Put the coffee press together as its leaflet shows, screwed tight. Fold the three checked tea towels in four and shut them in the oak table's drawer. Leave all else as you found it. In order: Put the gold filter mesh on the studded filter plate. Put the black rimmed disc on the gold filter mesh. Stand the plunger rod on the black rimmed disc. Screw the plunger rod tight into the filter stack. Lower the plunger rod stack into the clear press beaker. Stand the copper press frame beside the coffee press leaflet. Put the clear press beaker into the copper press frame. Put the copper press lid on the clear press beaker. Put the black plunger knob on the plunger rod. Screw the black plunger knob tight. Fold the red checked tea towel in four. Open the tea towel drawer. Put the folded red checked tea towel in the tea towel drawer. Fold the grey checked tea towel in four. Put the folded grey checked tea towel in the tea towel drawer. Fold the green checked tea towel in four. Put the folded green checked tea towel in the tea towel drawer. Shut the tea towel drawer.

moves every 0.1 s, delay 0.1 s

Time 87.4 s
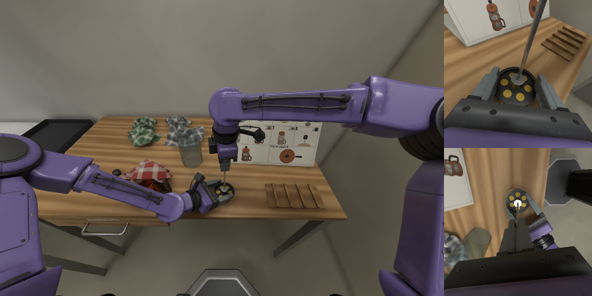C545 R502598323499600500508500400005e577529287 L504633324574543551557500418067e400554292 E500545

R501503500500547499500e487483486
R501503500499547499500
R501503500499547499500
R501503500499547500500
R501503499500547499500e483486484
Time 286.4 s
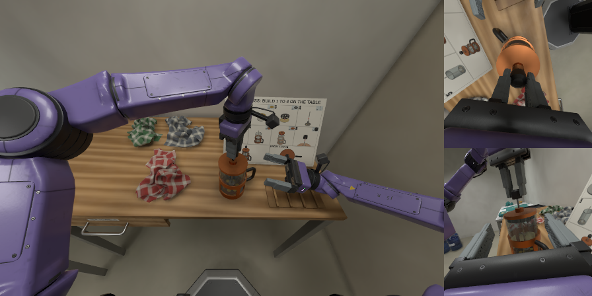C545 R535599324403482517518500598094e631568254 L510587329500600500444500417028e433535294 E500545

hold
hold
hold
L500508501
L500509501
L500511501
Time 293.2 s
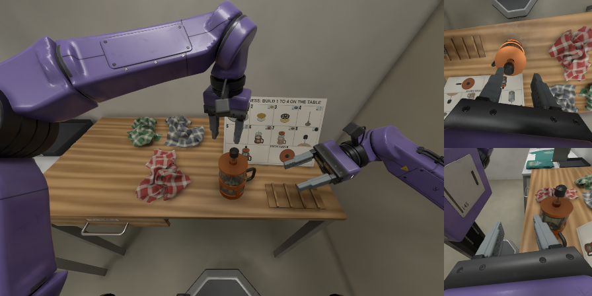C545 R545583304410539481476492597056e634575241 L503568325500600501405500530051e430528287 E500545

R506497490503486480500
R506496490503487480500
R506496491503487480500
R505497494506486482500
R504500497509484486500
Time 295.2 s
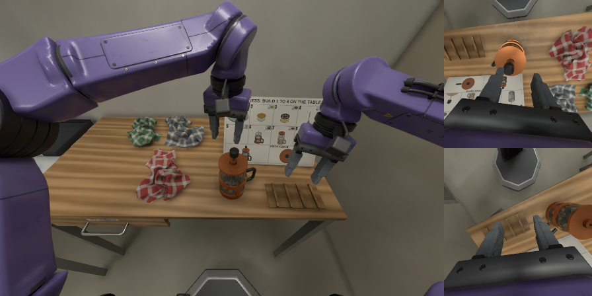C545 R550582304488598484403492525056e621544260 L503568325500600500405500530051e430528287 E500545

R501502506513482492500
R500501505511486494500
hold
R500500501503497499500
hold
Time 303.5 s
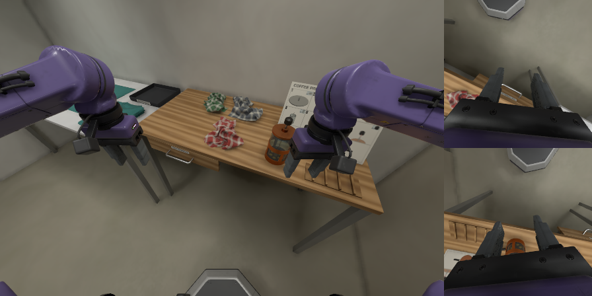C545 R551582306500600500400500501056e620543259 L440580314500600500400500501051e379544262 E500545

L499501501 B511500562
B512500569
R499501500500499500500 B513500576
L499501499 B514501581
B515501585
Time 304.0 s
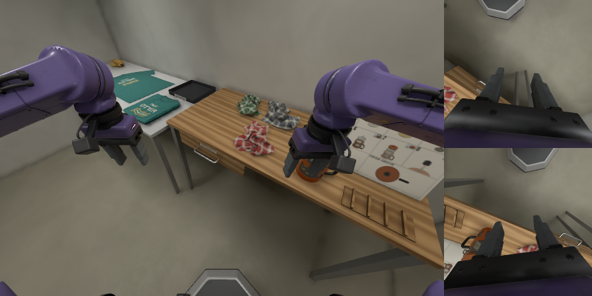C545 R550582306500600499400500500056e620543257 L440580314500600500400500501051e380544263 E500545

B515501588
L499501500 B515501589
B516501589
B516501587
B515501584
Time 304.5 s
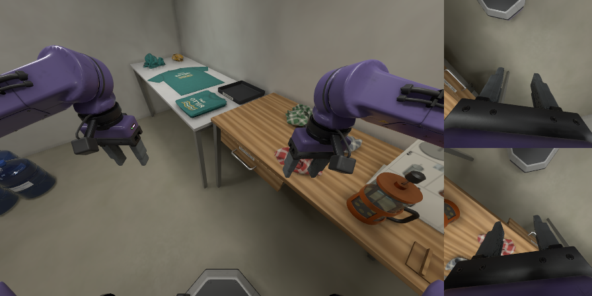C545 R550582306500600499400500500056e620543257 L440580314500600500400500501051e380545263 E500545

B514501581
B513501575
B512501568
B510500559
L501501500 B509500550
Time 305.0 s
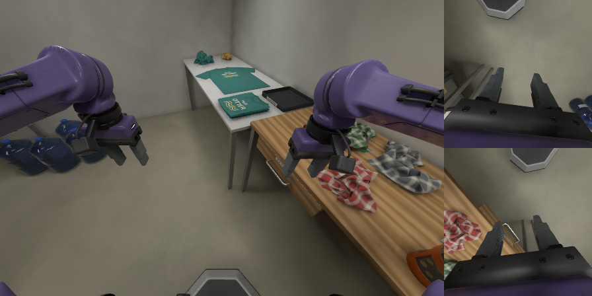C545 R550582306500600499400500500056e620543258 L440580314500600500400500501051e380545262 E500545

B507500541
R501501499 B506500531
L501501500 B503500520
R501501499 B502500508
R502501499500501500500 L502500500 B505500501
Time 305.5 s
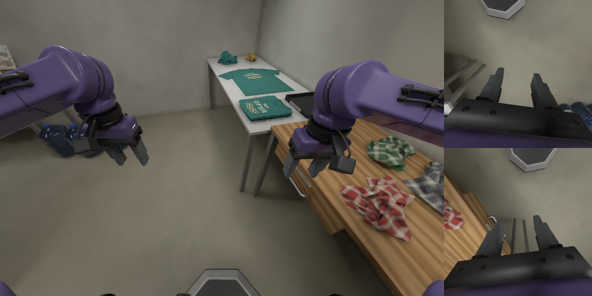C545 R550582306500600499400500500056e620543260 L440580314500600500400500501051e379544260 E500545

B515500499
B527500500
R500503504500500500500 L500503504 B539500501
R499503505 B549500502
B558500502
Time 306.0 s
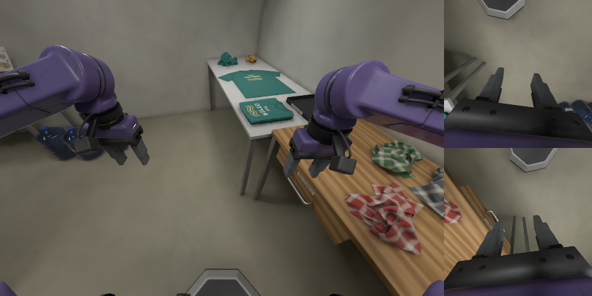C545 R551582306500600500400500500056e619543259 L440580315500600500400500501051e379544258 E500545

B564500502
B569500501
B571500501
B572500501
B569500501
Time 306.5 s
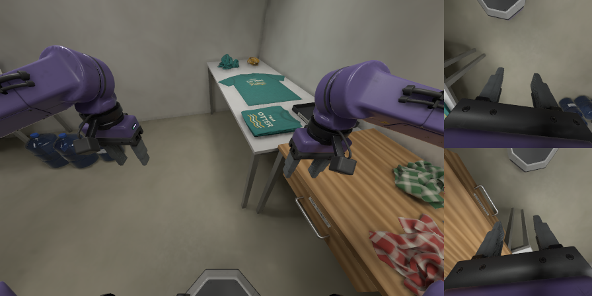C545 R551582306500600500400500500056e619543257 L440580314500600500400500501051e379544257 E500545

B565500501
B559500501
B551500501
B541500501
B530500500
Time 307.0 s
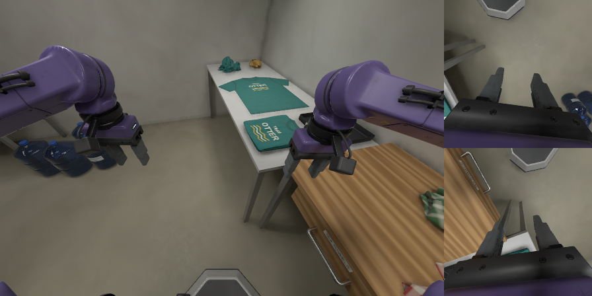C545 R551583306500600500400500500056e619543258 L440580314500600500400500501051e379544257 E500545

B518500500
B507500499
B501500494
B501500485
B503500476
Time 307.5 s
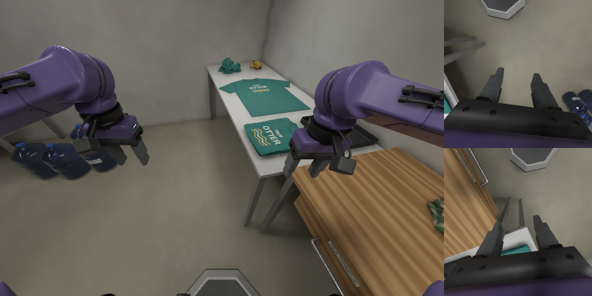C545 R551582306500600500400500500056e620543262 L440580314500600500400500501051e379544260 E500545

B504500468
L502502503 B505500461
R501501500 B506500454
R501500498 B507500448
B508500441
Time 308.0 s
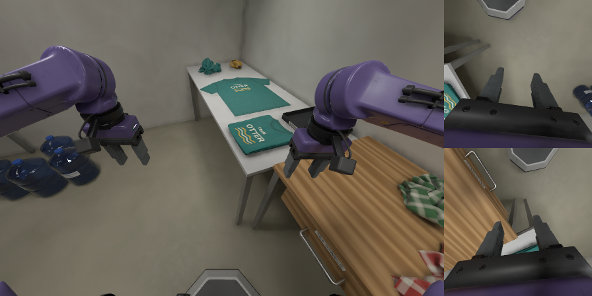C545 R551582306500600500400500500056e619543263 L441580315500600500400500501051e378544258 E500545

R501501500 B509500435
B510500429
B510500424
L501500500 B511499419
R501501499 B511499416
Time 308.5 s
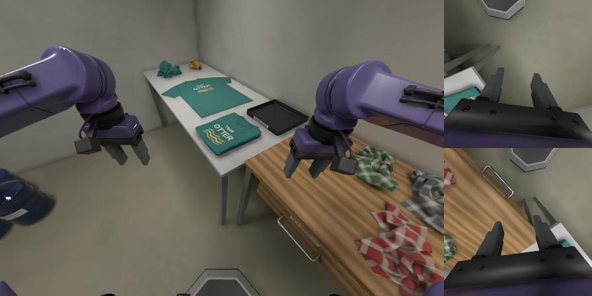C545 R551582306500600500400500500056e619543263 L441580314500600500400500501051e378544256 E500545

B512499414
B512499412
B513499410
B512499409
B512499410
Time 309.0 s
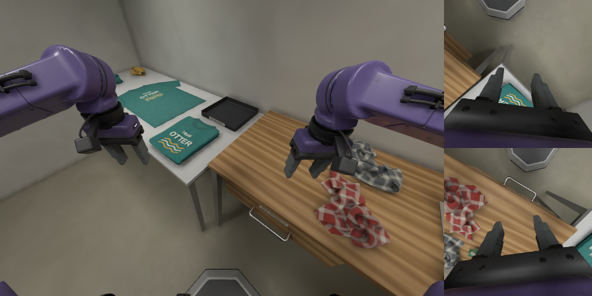C545 R551582306500600500400500500056e619543263 L441580315500600500400500501051e378544256 E500545

B512499410
B513499412
B512499414
B511499418
B510499422
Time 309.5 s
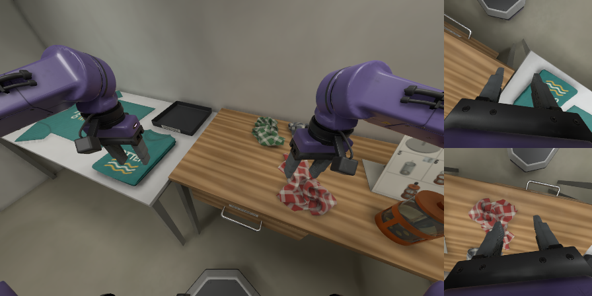C545 R551582306500600500400500500056e619543263 L441580315500600500400500501051e378544256 E500545

B510499427
L500501499 B510499432
B509499437
B508500444
R499501500 B507500451
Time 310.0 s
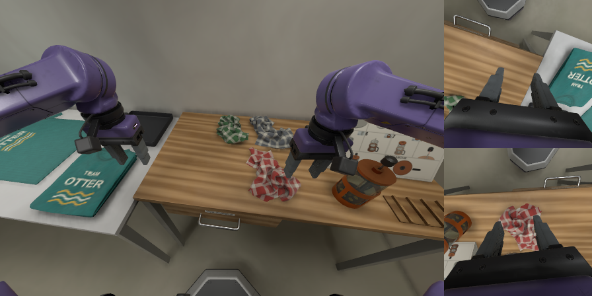C545 R551582306500600500400500500056e619543262 L441580315500600500400500501051e378544258 E500545

B506500458
L499501499 B504500465
B503500473
B502500481
R499500500 L499500499 B502500490
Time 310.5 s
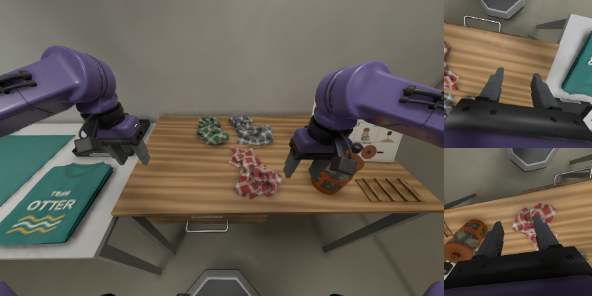C545 R551582306500600500400500500056e619543261 L441580315500600500400500501051e379544260 E500545

hold
L499501499
hold
hold
hold
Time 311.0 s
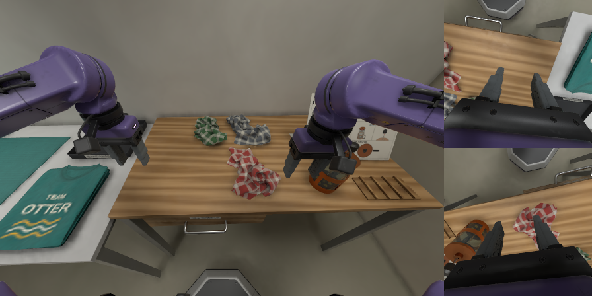C545 R551582306500600500400500500056e620543261 L441580314500600500400500501051e379544260 E500545

hold
R490508513500503500489
R480514527500507500500
R472520538500510500500
R470521541500511500500e472493535
R470521540500511500500
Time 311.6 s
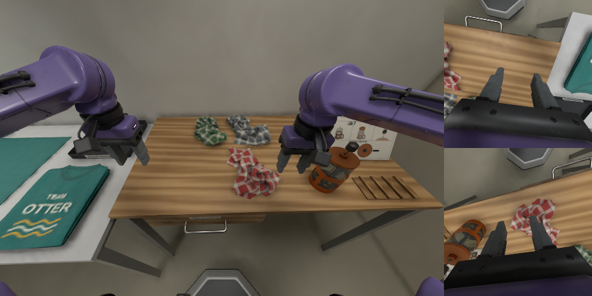C545 R546586313500600500400500507045e614540267 L441580314500600500400500501051e379544261 E500545

R470521540501510500500
R470521540501510501500
R470521540501510501500e467503531
R470521540501511501500e466505530
R470521540501511500500e464507529
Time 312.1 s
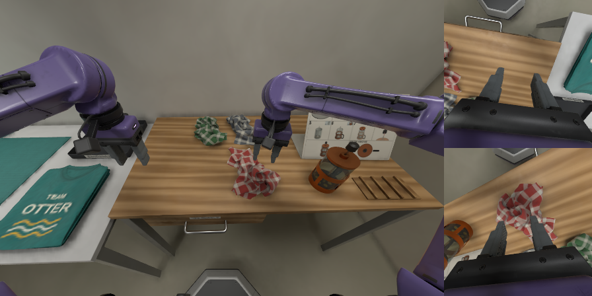C545 R533594330500600499402501522045e600538281 L441580314500600500400500501051e379544260 E500545

R470521540501511500500e462508528
R470521540501511500500e461511526
R470521541501510501500
R470521541501510501500
R470521541501510501500
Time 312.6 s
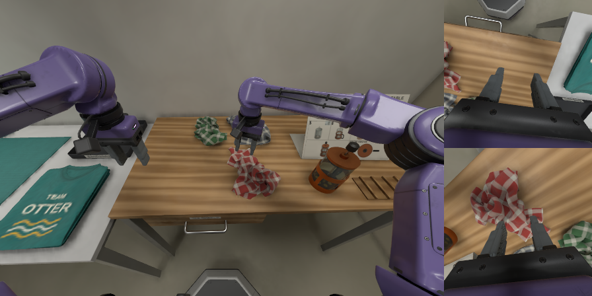C545 R520603348501600499407501537045e583542294 L441580314500600500400500501051e379544260 E500545

R472520538502510500500
R480514526502507500500
hold
R497502504
hold
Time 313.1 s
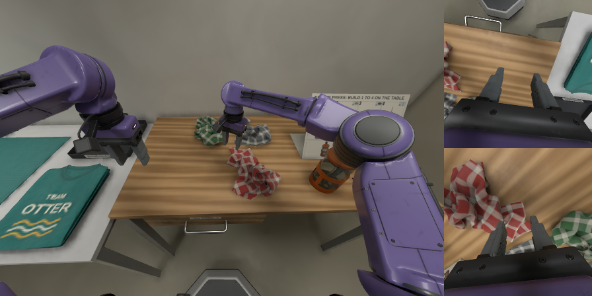C545 R510610361500600499412501548045e567548300 L441580314500600500400500501051e379544260 E500545

hold
R501517500500501500494e504509503
R501533500e505515506
R502546499e506520507
R502548500500501501500e504519507
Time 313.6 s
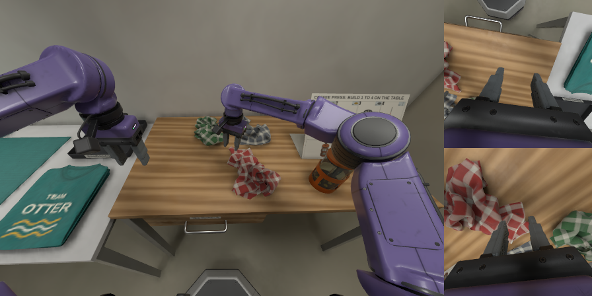C545 R510614361500600500413500549039e568550301 L441580314500600500400500501051e379544260 E500545

R502548499e503519506
R501546500500502500500e501520505
R501536499
R500526500
R500518500
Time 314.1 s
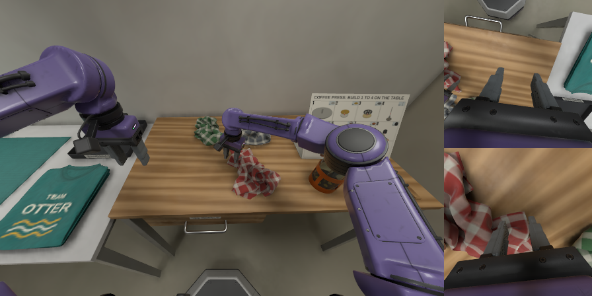C545 R511632361500600500414500550039e568559304 L441580314500600500400500501051e379544260 E500545

R500515500
R500510500
hold
hold
hold
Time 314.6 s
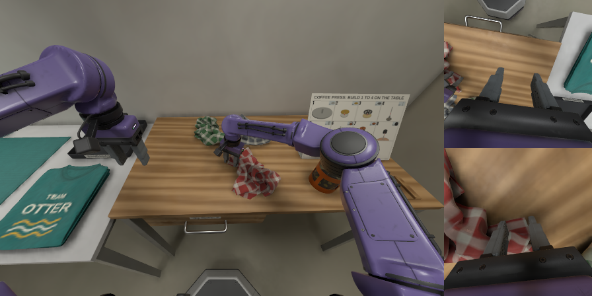C545 R511639361500600500414500551039e568561304 L441580314500600500400500501051e379544260 E500545

hold
hold
R501502500
R501503500500500501493
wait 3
R500503500500500500494
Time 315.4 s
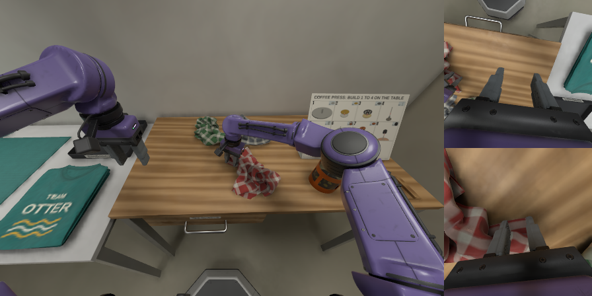C545 R511639361500600500414500551032e568561305 L441580314500600500400500501051e379544261 E500545

hold
hold
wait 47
R499502500500500500493
hold
hold
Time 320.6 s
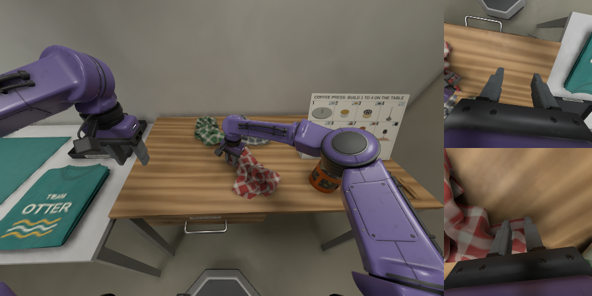C545 R511639361500600500414500551021e568561305 L441580314500600500400500501051e379544261 E500545

hold
R500502500500500501494
hold
hold
hold
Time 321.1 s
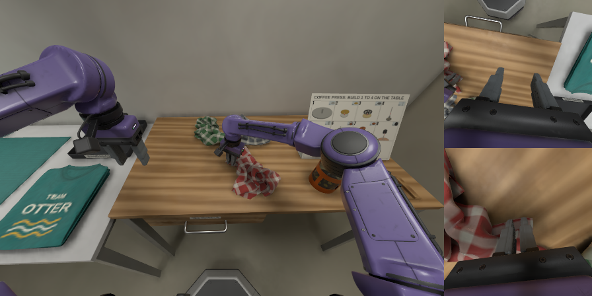C545 R511639361500600500414500551013e568561304 L441580314500600500400500501051e379544260 E500545

hold
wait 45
R500503500500499500495
hold
hold
R500503500
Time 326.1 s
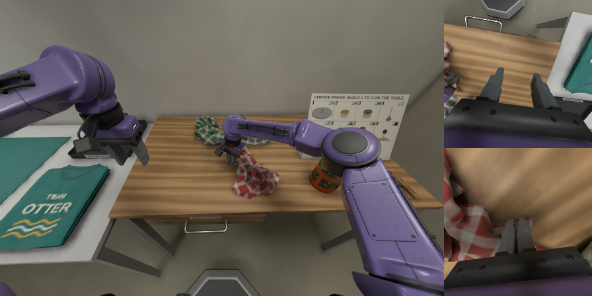C545 R511639361500600500414499550008e568561305 L441580314500600500400500501051e379544261 E500545

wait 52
R501498499
R502492499
R502486499
R502484499500500500495
R502483498
R503484498e505494498
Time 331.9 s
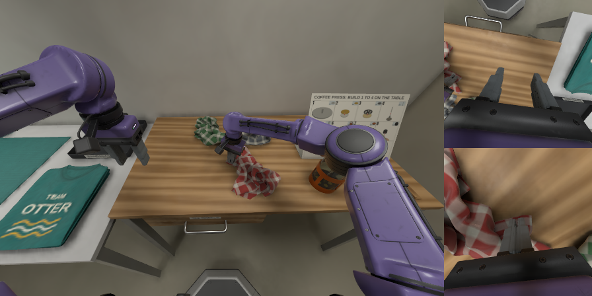C545 R511635361500600500414499550002e569558303 L441580314500600500400500501051e379544260 E500545

R502489499
hold
hold
hold
hold
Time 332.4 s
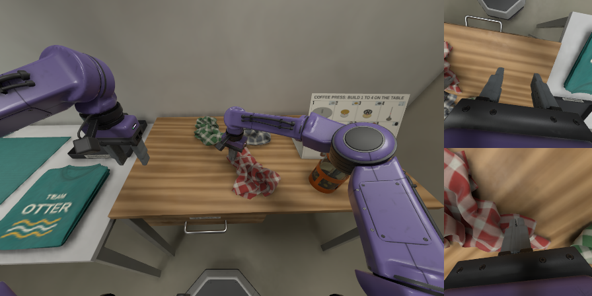C545 R512630361500600500414500550002e571557303 L441580314500600500400500501051e379544260 E500545

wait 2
R504491498500493500500
R509481496500486500500
R512472495500481500500
R513471494499479499500
R513470495499479499500
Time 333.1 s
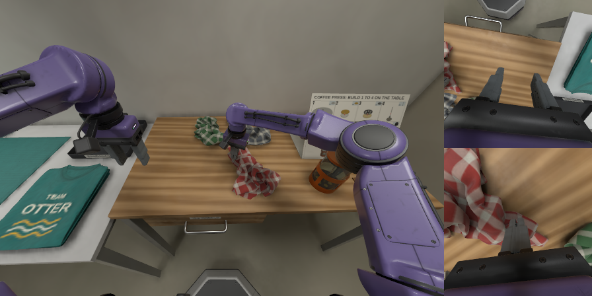C545 R514625360500600501408499539002e574554302 L441580314500600500400500501051e379544260 E500545

R513472494499478499500e515493494
R516476494500479500500e519496494
R519482492500479500500e522498493
R522485492500479500500e522497492
R522486492500478500500e522499492
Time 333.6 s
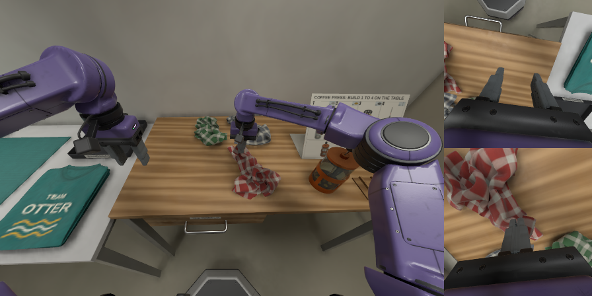C545 R520614357500600500401500511002e581551299 L441580314500600500400500501051e379544260 E500545

R522486492499478499500e521500492
R522487492499478499500
R522487491499478499500
R522487491500478500500
R522487491500478500500
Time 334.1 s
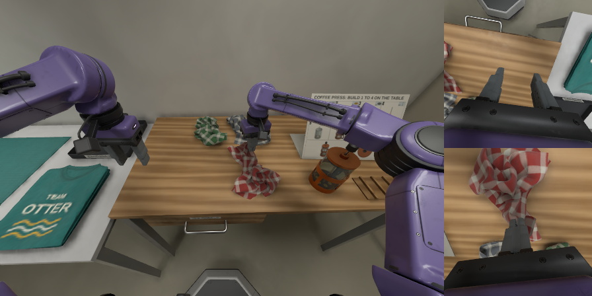C545 R530607354500600500403500475002e590551295 L441580314500600500400500501051e379544260 E500545

R522487492500479500500
R522486492499479500500
R522486492499479500500e518504490
R522487491500478500500e518505490
R522487491500478500500e517505490
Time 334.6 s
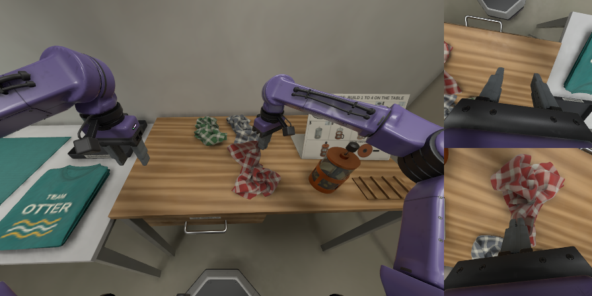C545 R540601350500600500416500446002e599551290 L441580314500600500400500501051e379544260 E500545

R522487492500478499500e516503489
R520487492500479499500
R514492495500486499500
R507496497499493500500
R502500499499498500500
